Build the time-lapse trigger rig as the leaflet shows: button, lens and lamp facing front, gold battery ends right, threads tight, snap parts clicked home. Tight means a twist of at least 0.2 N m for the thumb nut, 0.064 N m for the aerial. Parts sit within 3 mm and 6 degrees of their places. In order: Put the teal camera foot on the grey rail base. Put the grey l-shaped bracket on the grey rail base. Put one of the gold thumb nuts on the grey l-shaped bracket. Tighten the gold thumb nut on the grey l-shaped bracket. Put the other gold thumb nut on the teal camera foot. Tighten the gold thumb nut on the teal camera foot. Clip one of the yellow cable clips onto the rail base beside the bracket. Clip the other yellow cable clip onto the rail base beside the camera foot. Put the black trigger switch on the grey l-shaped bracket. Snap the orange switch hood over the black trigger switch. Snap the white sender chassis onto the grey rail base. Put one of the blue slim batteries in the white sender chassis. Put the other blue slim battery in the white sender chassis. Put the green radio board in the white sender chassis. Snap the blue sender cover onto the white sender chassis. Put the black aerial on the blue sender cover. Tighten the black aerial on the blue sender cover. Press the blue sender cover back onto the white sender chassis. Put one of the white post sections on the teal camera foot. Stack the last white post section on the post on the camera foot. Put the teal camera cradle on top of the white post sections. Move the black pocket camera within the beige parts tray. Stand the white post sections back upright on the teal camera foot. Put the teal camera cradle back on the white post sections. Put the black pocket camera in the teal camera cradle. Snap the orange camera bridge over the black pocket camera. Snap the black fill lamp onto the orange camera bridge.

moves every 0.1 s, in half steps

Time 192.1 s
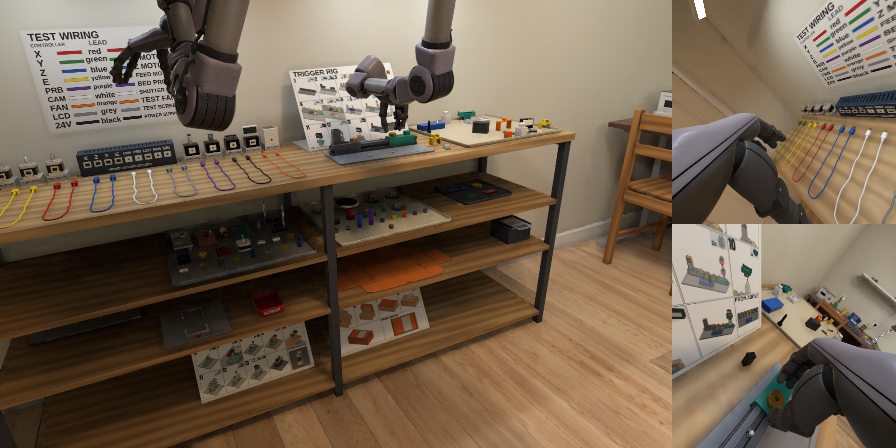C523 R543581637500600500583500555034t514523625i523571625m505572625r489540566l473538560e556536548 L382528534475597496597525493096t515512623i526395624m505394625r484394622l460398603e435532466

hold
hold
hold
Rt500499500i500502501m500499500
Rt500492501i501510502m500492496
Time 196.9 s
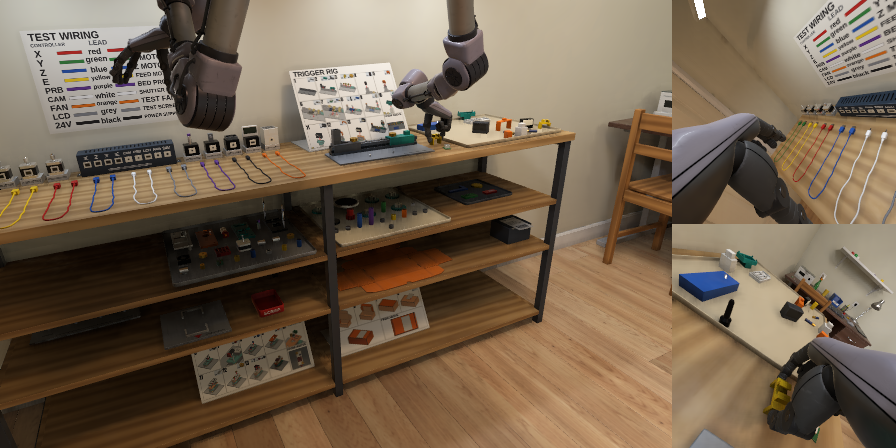C523 R583594646500600500593500536021t514521624i523570626m505544573r489540564l473538558e580529558 L382528534475597496597525493096t515512623i526395624m505394625r484394622l460398603e435532466

R498480499i498474490m500500497r500500497l500500497
R496464495500496500500t505529491i498472489m500500497r500500497l500500498
R484466480499488502500i498472490m500500497l500500498
R472478463499478502500m500500497r500500497l500500498
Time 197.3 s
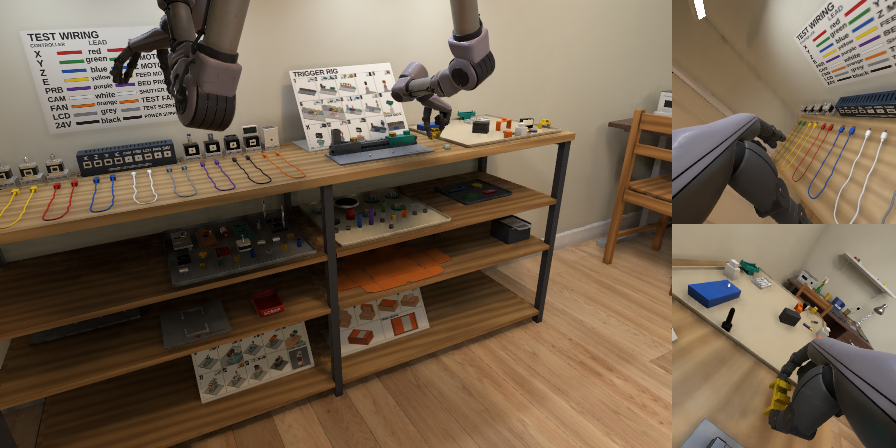C523 R581588643500600500591500542020t513522624i523570625m505544569r489540561l473538555e584529556 L382528534475597497597525493096t515512623i526395624m505394625r484394622l460398603e435532466

R461488446500468500500
R457492441500464500500m500500497r500501497l500501498
R454492439500462500500
R454494442500462500500m500500497r500501498l500501498
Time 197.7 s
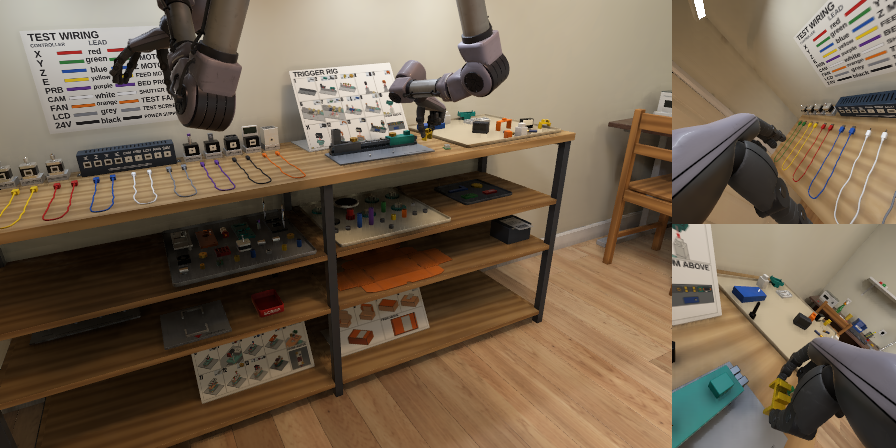C523 R572586630501600500576499565020t513522624i523570625m505544566r488541558l473538553e588532542 L382528534475597496597525493096t515512623i526395624m505394625r484394622l460398603e435532466

R452494445499462502500
R449494450499462502500t507528491i498471489m500501498r500501499l500501499
R447492461502462501500
R446494470502462501500
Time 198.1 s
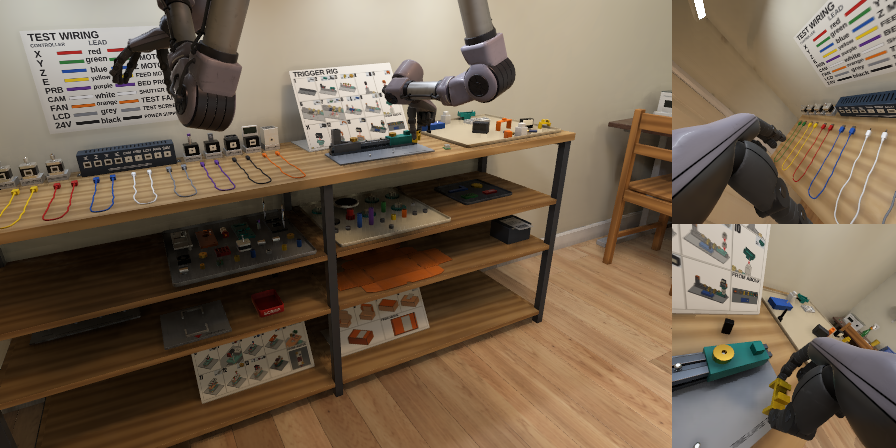C523 R561585621500600501555499583021t514522624i523570625m505545563r488542556l472539552e587534529 L382528534475597496597525493096t515512623i526395624m505394625r484394622l460398603e435532466

R444494480499462502500m500500499r500501499l500501499
R440494490499462502500
R436492499499462502500
R435492505500462500500
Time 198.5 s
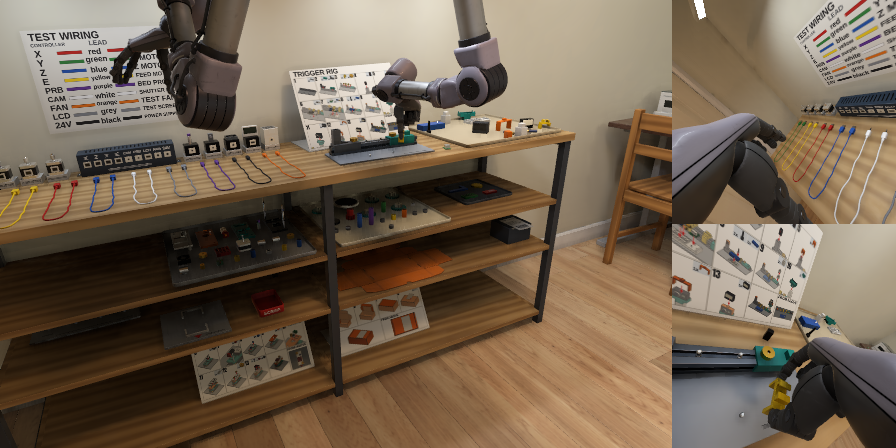C523 R547583619500600500529500596021t514522624i523570625m505545563r488543556l472540551e581535523 L382528534475597496597525493096t515512623i526395624m505394625r484394622l460398603e435532466

R434492514500462500500
R431492522501462503500
R429492528501462503500
R431494529500462500500
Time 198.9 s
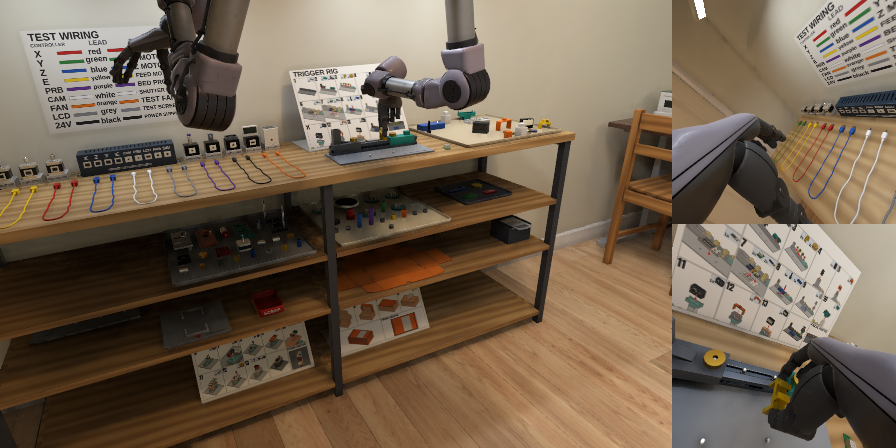C523 R533582624500600500501500600021t514522624i523570625m505545563r488543556l472540551e572537526 L382528534475597496597525493096t515512623i526395624m505394625r484394622l460398603e435532466

R431492529500464500500
R438494526502468501500
R455506518502476501500
R475518510499486502500
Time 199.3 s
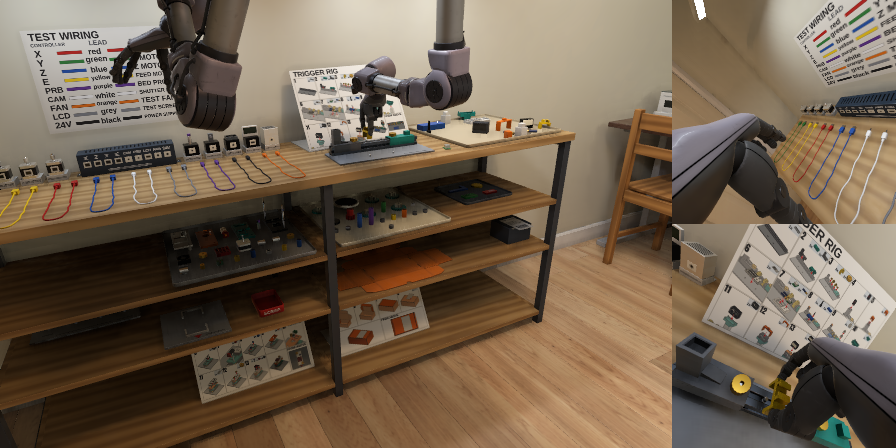C523 R521582629500600500481500598021t514522624i523570625m505545563r488543556l472540551e563538532 L382528534475597496596525493096t515512623i526395624m505394625r484394622l460398603e435532466

R491514503
hold
hold
hold
hold
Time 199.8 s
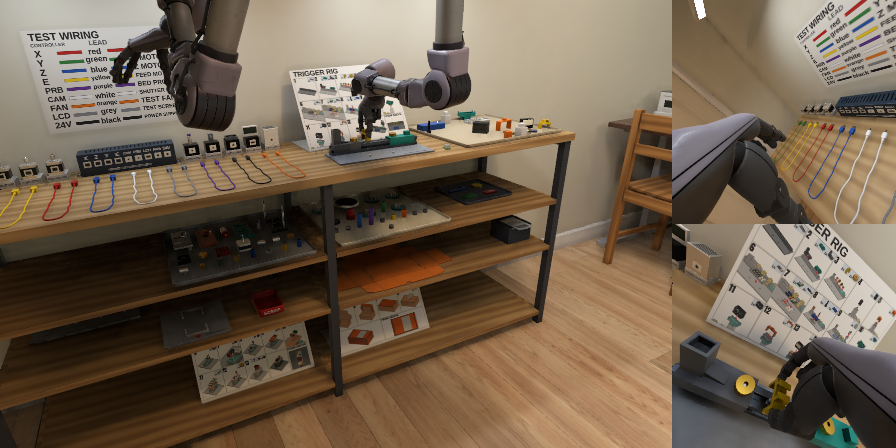C523 R520583629500600500479500598021t514522624i523570625m505545563r488543556l472540551e563538533 L382528534475597496597525493096t515512623i526395624m505394625r484394622l460398603e435532466

R499504497505504496500
R499506494508506491500
R497508493
R499506497
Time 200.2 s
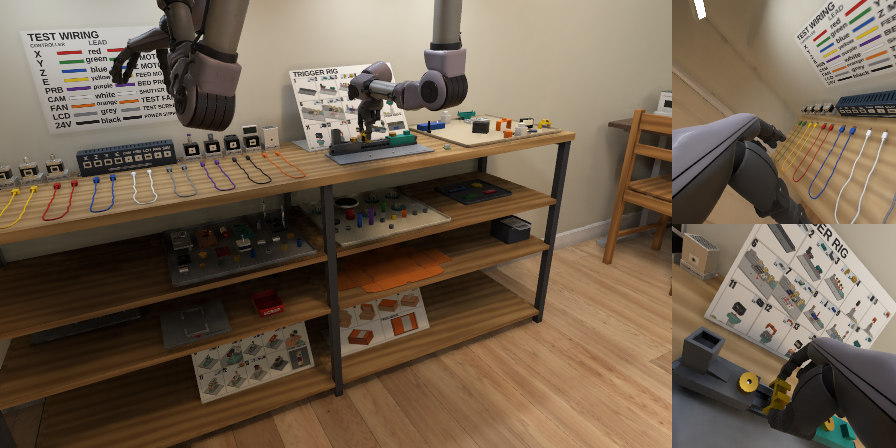C523 R520584628504600503482497598021t514522624i523570625m505545563r488543556l472540551e560538530 L382528534475597496597525493096t515512623i526395624m505394625r484394622l460398603e435532466

R502506501
R500508500
Rt507528491
hold
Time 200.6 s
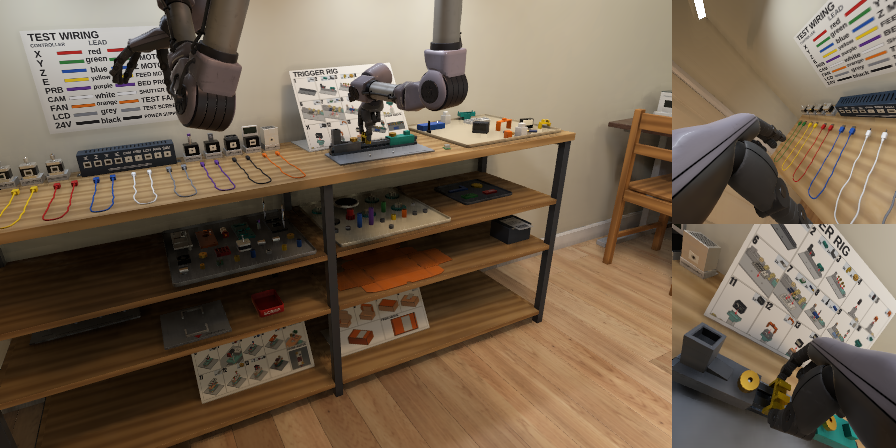C523 R520586628504600503482497598021t514522624i523570625m505545563r488543556l472540551e560538530 L382528534475597496597525493096t515512623i526395624m505394625r484394622l460398603e435532466

hold
R500510500
R500520500
R500524500
